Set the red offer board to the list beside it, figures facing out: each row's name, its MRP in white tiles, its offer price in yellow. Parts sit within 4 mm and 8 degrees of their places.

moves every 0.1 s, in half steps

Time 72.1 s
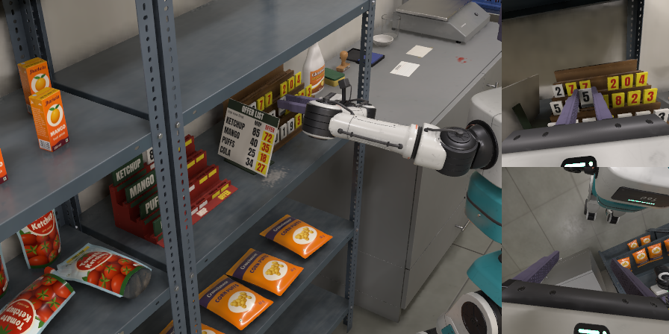C532 R678675692500600500407500464128e743636668 L518729715419509558558500581031e536693616

L500462467
L481448459502500500500e485482442
L465434453e485480425
L460430448502500500500e486488413
L457430443502500500500
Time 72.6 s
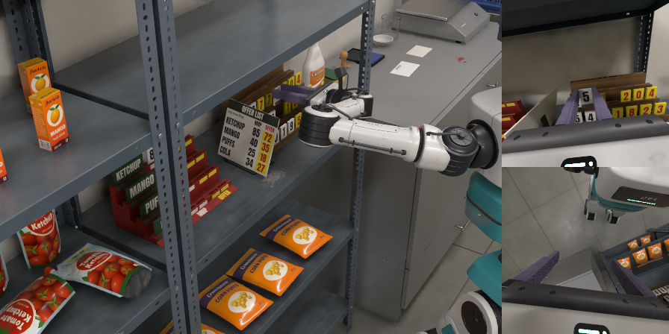C532 R678675692500600500407500464128e744636668 L512714703419509558559499581031e532689599

L453436436502500500500
L447448431504500499500
L444460425
L443472422502500500500
L442486418502500500500
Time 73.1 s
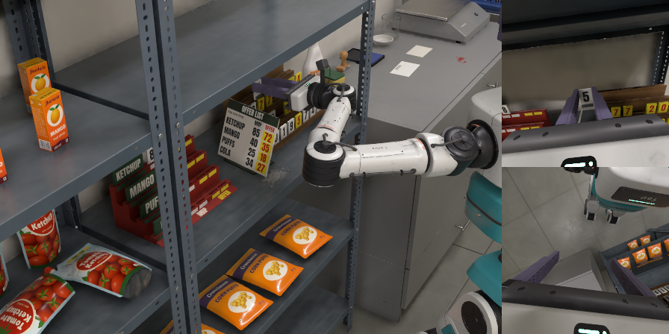C532 R678675692500600500407500464128e744636668 L498701683420509559559496581031e533699571

L438494417504498499500
L438500419e537564418
L437506421501500498500
L431510425503500497500
L426514428
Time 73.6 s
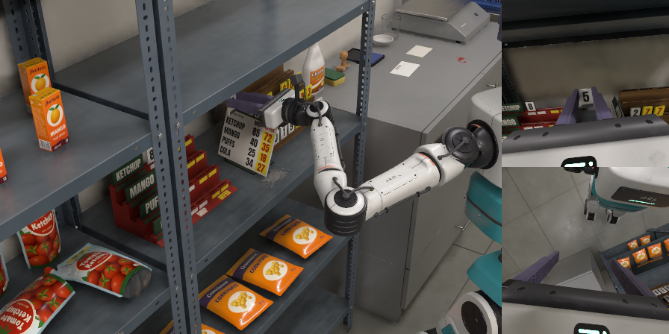C532 R678675692500600500407500464128e744636668 L480701661420509559559493581031e544714549

L423518433502498500500e532530463
L421522440502498500500e524522473
L420524444504500499500e518510481
L418528446e511500487
L416530447501500498500e504494493
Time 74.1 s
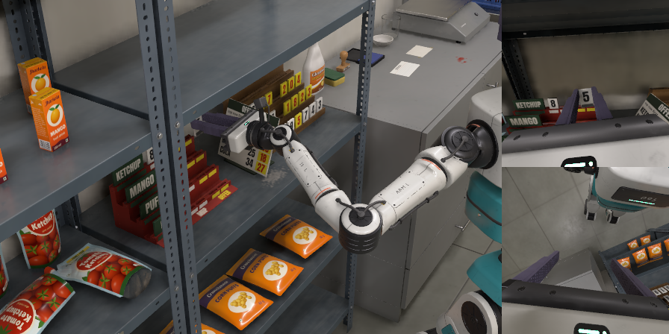C532 R678675692500600500407500464128e744636668 L457707644420508559558491581031e550718542

L422528454
L431524464502498500500
L441522480502498500500
L454518499
L471512507
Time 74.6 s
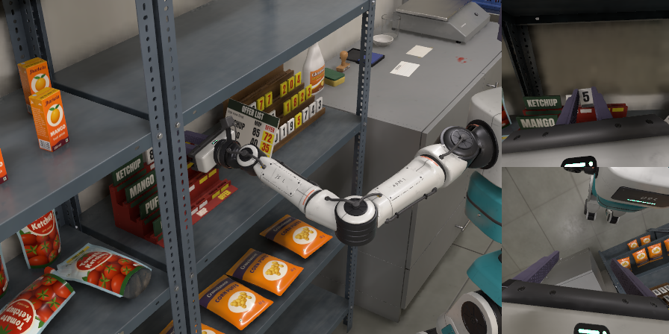C532 R678675692500600500407500464128e744636668 L439714637420509559558489581031e547714545

L487504505
L498502500
hold
hold
L493504504
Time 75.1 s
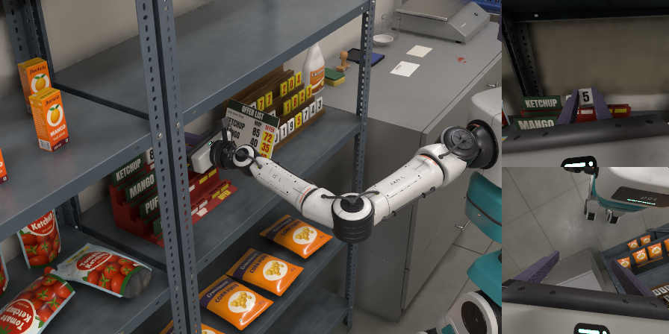C532 R678675692500600500407500464128e744636668 L438715638419509559558489581031e546714546

L487506507500500498500
L488506509
L491508506
L497512503
L498514500
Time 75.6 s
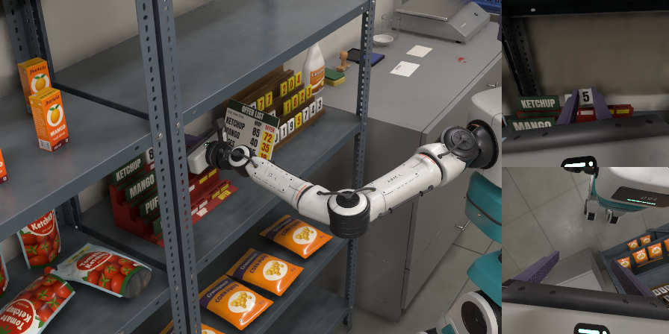C532 R678675692500600500407500464128e744636668 L435717639420509559558489581031e544713548

L497510497
L497504497498502500500
L502504501489502507500
L505508505483500513500
L503510505488498509500
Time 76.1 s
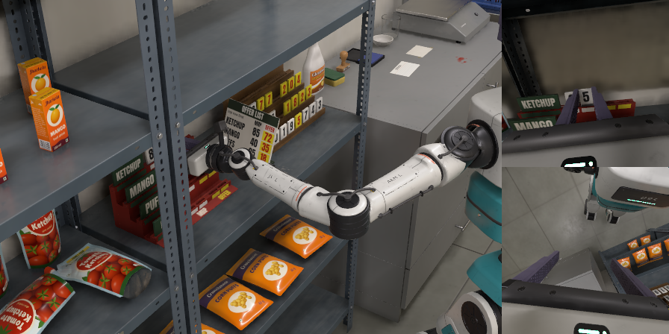C532 R678675692500600500407500464128e744636668 L435719640419509559559497581031e544714548

L503510503
hold
L500502500500502500500
L500500500
hold
